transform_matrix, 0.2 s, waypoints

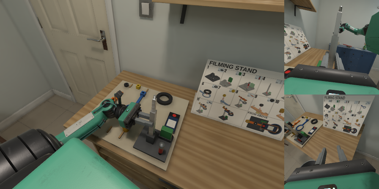R 441 -290 274, 55 56 -62, 71 -71 0, 36. L 408 198 163, 14 -98 13, -99 -14 0, 19. Base. Head 34 42. Camera 121 46 600, 61 42 -67, 56 -83 0
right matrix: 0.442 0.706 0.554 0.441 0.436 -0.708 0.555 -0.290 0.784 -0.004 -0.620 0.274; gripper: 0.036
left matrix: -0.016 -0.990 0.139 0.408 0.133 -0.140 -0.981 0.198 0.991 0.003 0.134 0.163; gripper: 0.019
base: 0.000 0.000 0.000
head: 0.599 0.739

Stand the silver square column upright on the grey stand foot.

right matrix: 0.442 0.706 0.554 0.441 0.436 -0.708 0.555 -0.290 0.784 -0.004 -0.621 0.274
left matrix: -0.020 -0.990 0.141 0.408 0.133 -0.143 -0.981 0.198 0.991 0.000 0.134 0.160; gripper: 0.000
